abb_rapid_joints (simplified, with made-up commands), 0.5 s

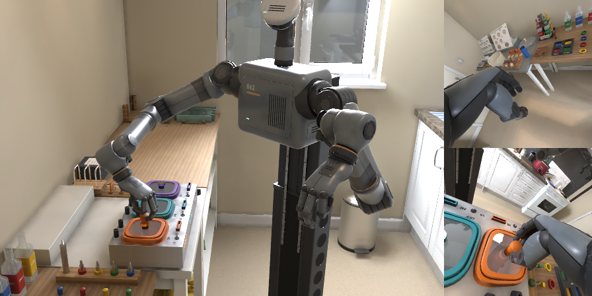R joints 37 53 -43 95 99 -79 -76, 505 -178 1013, 0 -1 -100, -37 93 -1, 25, tips 17 27 123, 25 68 125, 6 67 124, -13 41 62. L joints 6 37 29 130 46 -107 7, 455 436 1239, 0 -1 -100, -100 -1 0, 36, tips 17 -20 124, 26 -73 124, 6 -73 124, -13 -40 67. Torso joints 843. Base. Camera 1254 956 1767, -65 -67 -36, -72 69 1
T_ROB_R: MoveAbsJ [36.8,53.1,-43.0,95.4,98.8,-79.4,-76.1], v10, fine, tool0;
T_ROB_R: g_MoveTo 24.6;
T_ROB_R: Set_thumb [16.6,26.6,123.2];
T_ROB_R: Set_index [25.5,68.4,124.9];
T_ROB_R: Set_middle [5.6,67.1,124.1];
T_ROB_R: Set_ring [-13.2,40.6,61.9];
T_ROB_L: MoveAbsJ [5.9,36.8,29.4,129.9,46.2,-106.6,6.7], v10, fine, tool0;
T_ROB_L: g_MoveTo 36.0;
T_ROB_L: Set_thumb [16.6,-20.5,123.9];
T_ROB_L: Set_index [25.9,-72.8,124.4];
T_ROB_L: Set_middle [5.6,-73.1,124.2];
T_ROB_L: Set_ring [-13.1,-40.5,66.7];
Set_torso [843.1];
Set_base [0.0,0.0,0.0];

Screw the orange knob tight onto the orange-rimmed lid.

T_ROB_R: MoveAbsJ [14.9,59.8,-36.8,118.9,57.3,-51.1,-3.5], v200, fine, tool0;
T_ROB_R: g_MoveTo 9.4;
T_ROB_R: Set_thumb [16.8,30.5,122.2];
T_ROB_R: Set_index [25.5,65.1,123.8];
T_ROB_R: Set_middle [5.6,65.2,123.3];
T_ROB_R: Set_ring [-13.3,41.8,59.7];
T_ROB_L: MoveAbsJ [6.0,36.9,29.3,130.0,46.1,-106.6,6.8], v10, fine, tool0;
T_ROB_L: g_MoveTo 36.5;
T_ROB_L: Set_thumb [16.5,-20.5,123.9];
T_ROB_L: Set_index [25.9,-73.1,124.4];
T_ROB_L: Set_middle [5.6,-73.8,124.3];
T_ROB_L: Set_ring [-13.2,-40.4,66.8];
Set_base [0.1,0.0,0.0];
